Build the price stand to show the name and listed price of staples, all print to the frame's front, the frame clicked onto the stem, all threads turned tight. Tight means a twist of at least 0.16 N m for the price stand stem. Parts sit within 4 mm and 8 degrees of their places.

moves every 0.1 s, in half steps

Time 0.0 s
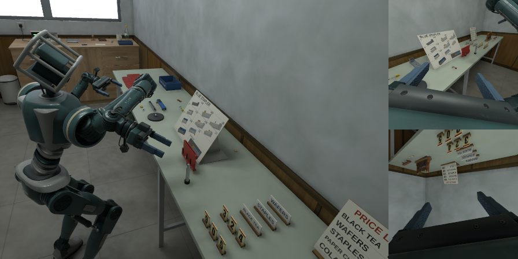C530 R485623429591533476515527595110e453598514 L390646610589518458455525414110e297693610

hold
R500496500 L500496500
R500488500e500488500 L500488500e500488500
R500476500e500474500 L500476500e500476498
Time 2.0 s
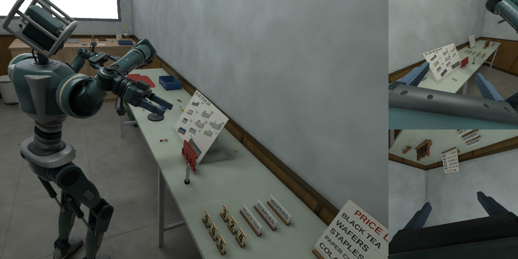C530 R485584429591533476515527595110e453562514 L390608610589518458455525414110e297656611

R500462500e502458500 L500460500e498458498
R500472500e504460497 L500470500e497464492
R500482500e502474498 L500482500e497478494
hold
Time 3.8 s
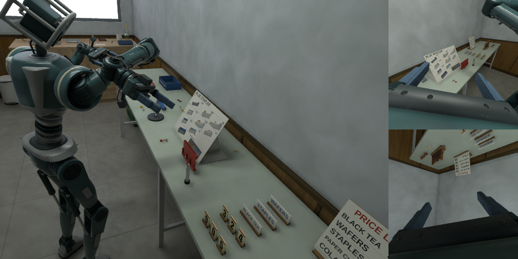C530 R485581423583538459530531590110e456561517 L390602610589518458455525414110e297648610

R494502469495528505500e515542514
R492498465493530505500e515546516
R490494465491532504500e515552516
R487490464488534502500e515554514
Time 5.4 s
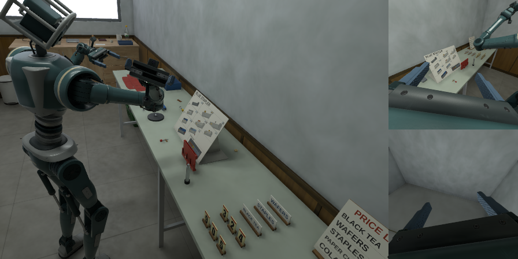C530 R476549412519461410594533506110e462619518 L390602610589518458455525414110e297648610

R508428580433496467500e481592461
R516436597430488470500
R520448612428480474500
R525462626427472479500e467582441
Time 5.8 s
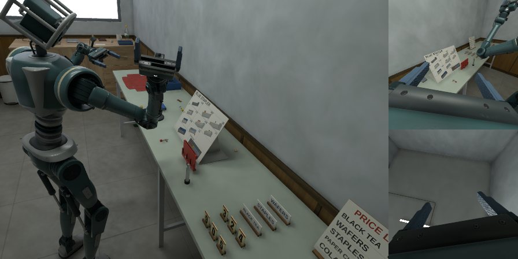C530 R480535435512416447599511505110e458638509 L390602610589518458455525414110e297648610

R529482635424462483500e464576437
R532502645423456490500e461570430
R533526648422450498500e455566423
R542558665420440508500e448562424
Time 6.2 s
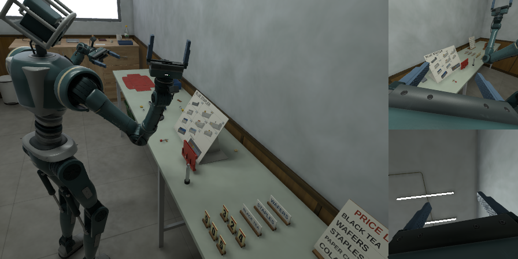C530 R486539466516401504593516532110e449653495 L390602610589518458455525414110e297648610

R584628725421416533500e428566452
R613712795428394564500e403570493
R586760828437388579500e392562524
R515736806449396568500e414540530
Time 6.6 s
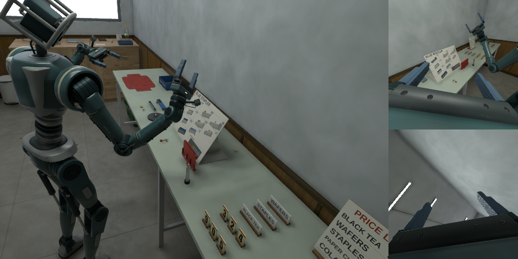C530 R502582525527428564536569563110e431666492 L391602610589518458455525414110e297648610

R455676766462408550500e446522528
R417624735470418534500e472508527
R392568711468432512500e501494528
R375520685463446486500e528482531
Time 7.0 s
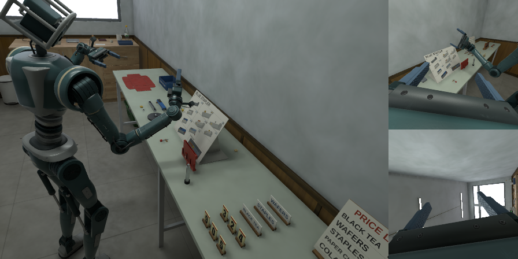C530 R483604571496448586489585551110e423669498 L390602610589518458455525414110e297648610

R367496662461458466500e545474533
R365500642462464460500e547470532
R366512624462468458500
R371524605463470456500
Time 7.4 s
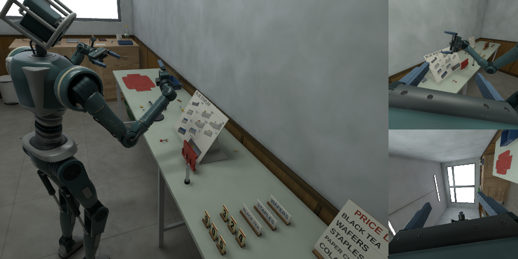C530 R458606596466474590501596528110e432663505 L390602610589518458455525414110e297648610

R378536587463474454500
R387548573465478454500
R401556559467480453500e537464524
R413564546467482453500e538462521
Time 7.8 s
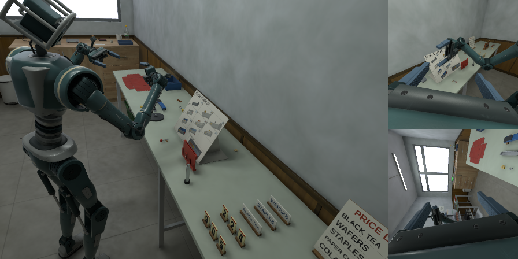C530 R432618612447515583532595503110e439657510 L390602610589518458455525414110e297648610

R429568535469486451500e536462520
R442572527469488453500e532462519
R457574518471490454500e529464515
R469576510474494456500e527468513
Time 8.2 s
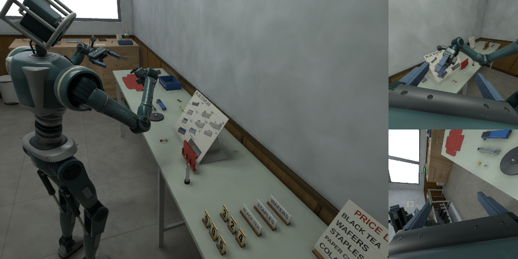C530 R421634617452550572562577488110e446649514 L390602610589518458455525414110e297648610

R482574503476496458500e524470510
R491570497476496460500e522470510
R501566494477496462500e520470511
R509562492479498461500e518472509
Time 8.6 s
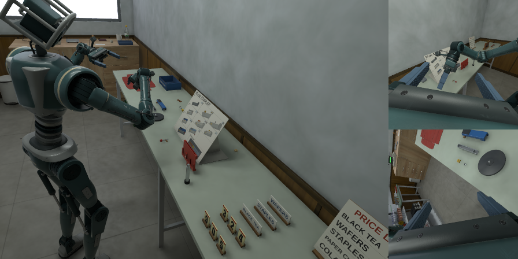C530 R420649616468573561582553479110e450643516 L390602610589518458455525414110e297649610

R517556491481500463500e516474507
R520552488484500466500e515476503
R522548486486500468500e514478501
R524540487487500472500e513480502
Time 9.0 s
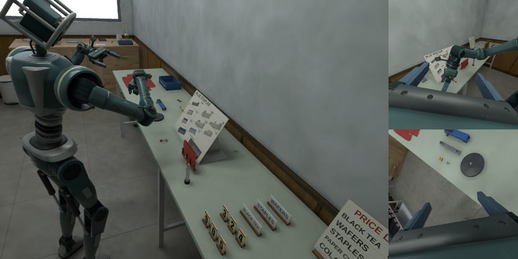C530 R424660613488585552592529475110e453638517 L390602610589518458455525414110e297648610

R524534487487502474500e511482504
R526530487489502475500e511482502
R524526487492502479500e510484500
R523520490492500481500e508486501
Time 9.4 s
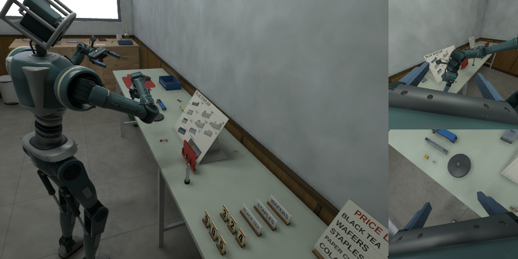C530 R429666611503589546595511472110e456634517 L390602610589518458455525414110e297648610

R521516492493500485500e506490501
R517512493494500487500e504492501
R513510494496502491500e504494499
R509506496497502492500
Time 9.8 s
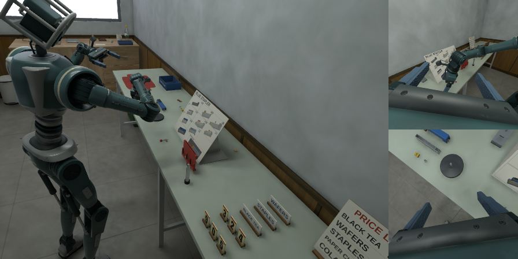C530 R433668609511590543596502471110e457633518 L390602610589518458455525414110e297648610

R506504497
R502502500500500498500
hold
hold
hold
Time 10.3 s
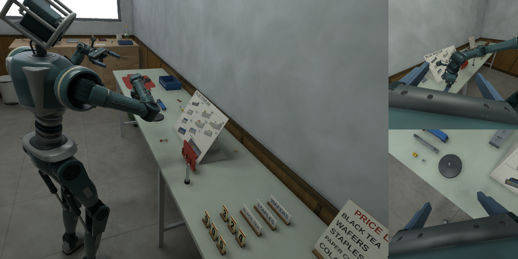C530 R433668609513590542596500471110e457632518 L390602610589518458455525414110e297648610

B507502499
B521504498
B536507496
B544509495
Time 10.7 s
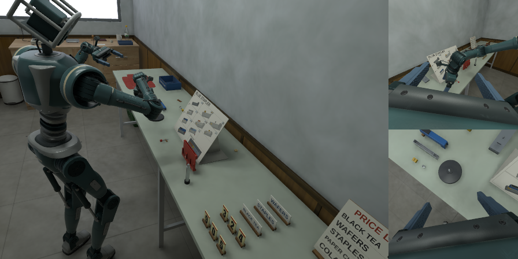C530 R438668618513590542596500470110e460632524 L395602618589518458454525415110e301648617

B540508496
B527505497
hold
hold
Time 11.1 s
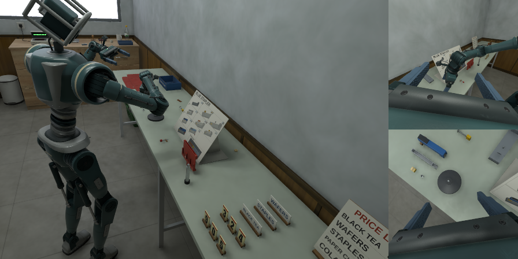C530 R443669626513590542595500470110e465632534 L401602628588518457453525415110e307648629

hold
hold
hold
hold
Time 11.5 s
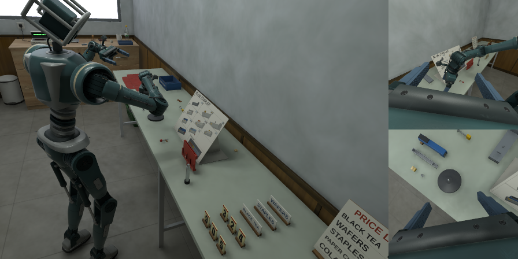C530 R443668626513590542595500470110e465632533 L400602627588518457454525415110e307648628

hold
hold
hold
B502501500
B511503502
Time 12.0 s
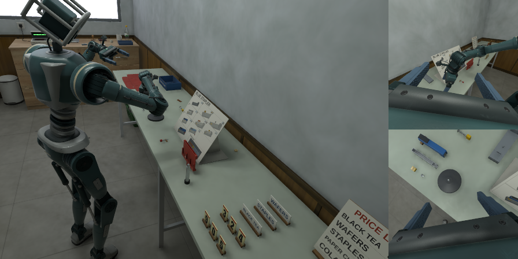C530 R443668626513590542595500470110e465632534 L400602627588518457454525415110e307648628

B521506503
B525507503
B516505502
hold
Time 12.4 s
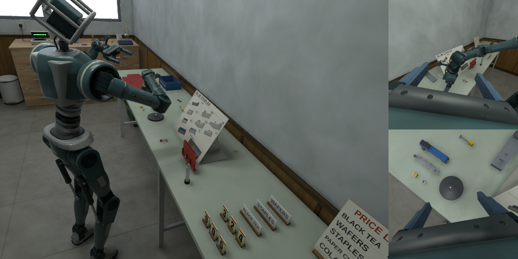C530 R446669635513590542596500470110e468632543 L403603637589518458454524414110e309648636

hold
hold
hold
hold
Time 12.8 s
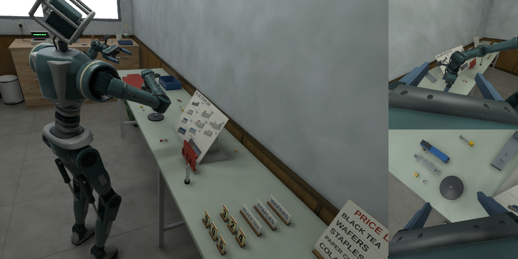C530 R445668634513590542596500470110e468632542 L402602635589518458454525415110e309648636

hold
hold
hold
R502510510500506500460 L500482500
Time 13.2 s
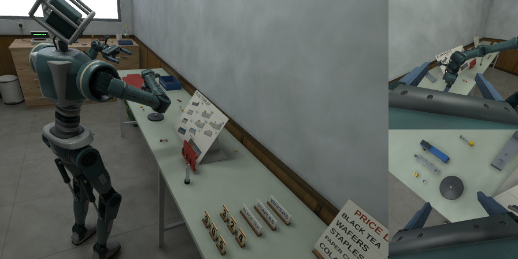C530 R445668634513590542596500470110e468632542 L402602635589518458454525415110e309648636

R502522522502512500460 L500462500
R503536536502520500460 L500444500
R506546544504526497460 L500438502
R505552550504530497460 L500446502
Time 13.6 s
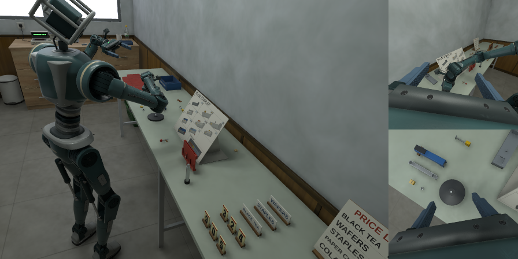C530 R446675641519589541591500458082e463635548 L402592635589518458454525415110e312642641

R505556550504530497460 L500462500
R504556542504526499463 L500482498
R503550530504520499500
R503536518502512500500
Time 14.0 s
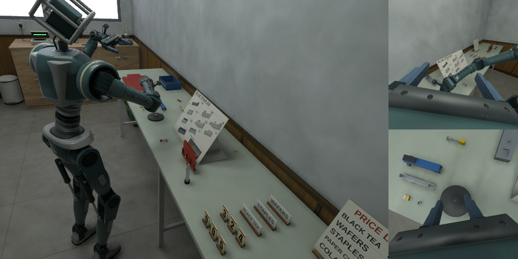C530 R446686650528588539582500442046e454639555 L402587635589518458454525415110e314639643

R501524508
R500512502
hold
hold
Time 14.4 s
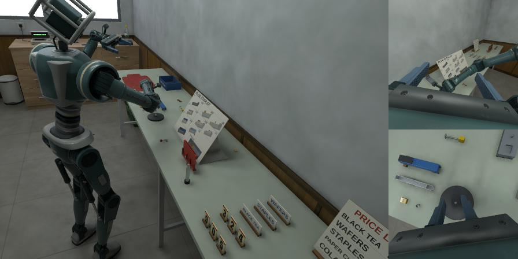C530 R447689651528587539580500441036e452639556 L402587635589518458454525415110e314639643

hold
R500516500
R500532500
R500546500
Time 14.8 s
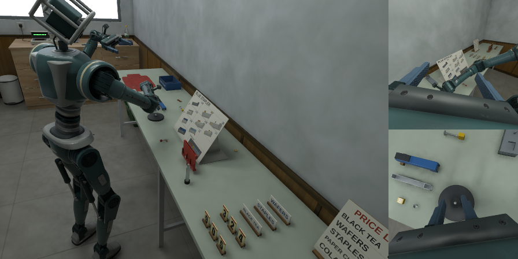C530 R447692651528588539581500441036e451641556 L402587635589518458454525415110e314639643

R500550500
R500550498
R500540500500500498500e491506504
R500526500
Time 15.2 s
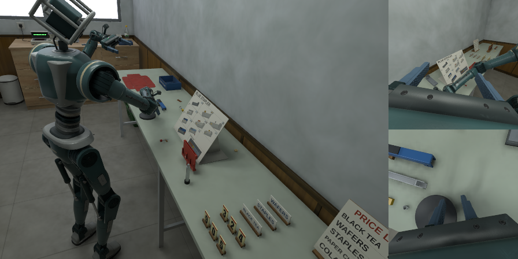C530 R447703651529587539581499441036e449643556 L402587635589518458454525415110e314639643

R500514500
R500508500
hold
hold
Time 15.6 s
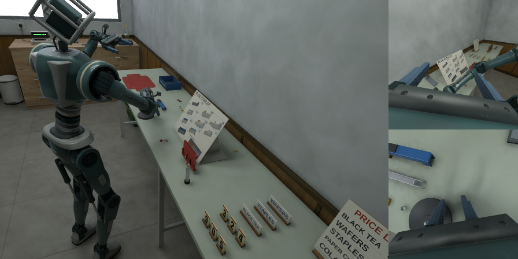C530 R447704651529587539581500441036e448643556 L402587635589518458454525415110e314639643

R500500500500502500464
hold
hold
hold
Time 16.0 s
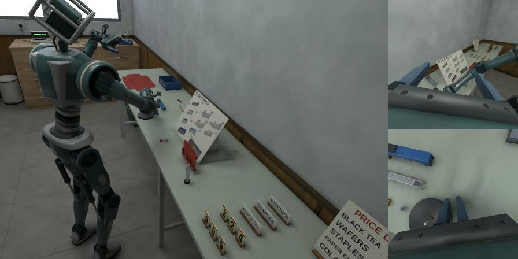C530 R447704651530587539580500440010e448644556 L402587635589518458454525415110e314639643

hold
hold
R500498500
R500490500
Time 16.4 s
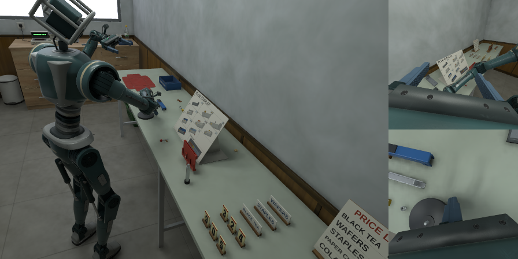C530 R447704651529587539580499440000e448644556 L402587635589518458454525415110e314639643

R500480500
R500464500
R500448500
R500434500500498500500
